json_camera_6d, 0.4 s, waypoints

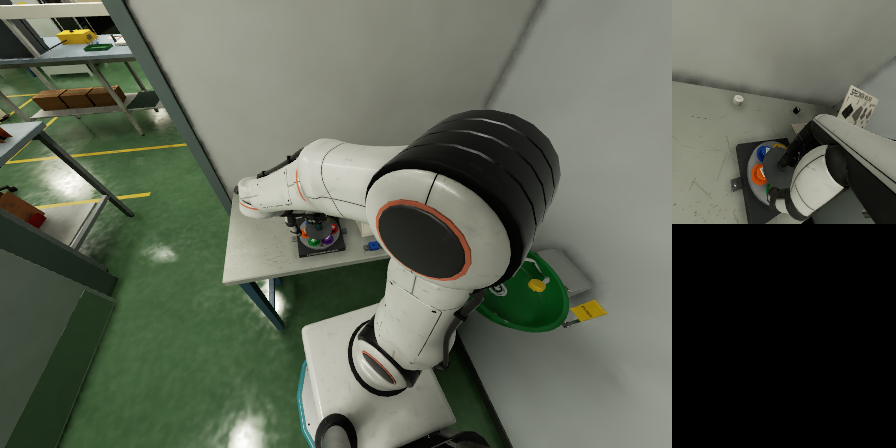R -106 2 767, 0 61 79, 57 -65 50, 23, tips 21 32 177, 22 92 177, 9 61 105, -14 57 94, -31 55 84. Base. Head -16 52. Camera 717, 0 -61 -79
{"arm": {"position": [-0.106, 0.002, 0.767], "rotation": [-0.823, -0.447, 0.350, 0.568, -0.652, 0.503], "gripper": 0.023, "thumb": [0.021, 0.032, 0.177], "index": [0.022, 0.092, 0.177], "middle": [0.009, 0.061, 0.105], "ring": [-0.014, 0.057, 0.094], "little": [-0.031, 0.055, 0.084]}, "base": [0.000, 0.000, 0.000], "head": [-0.287, 0.915]}

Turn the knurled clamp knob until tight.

{"arm": {"position": [-0.081, -0.012, 0.778], "rotation": [-0.827, -0.446, 0.343, 0.563, -0.653, 0.507], "gripper": 0.027, "thumb": [0.021, 0.032, 0.177], "index": [0.022, 0.101, 0.178], "middle": [0.009, 0.062, 0.105], "ring": [-0.014, 0.057, 0.094], "little": [-0.030, 0.055, 0.084]}, "base": [0.000, 0.000, 0.001], "head": [-0.287, 0.915]}
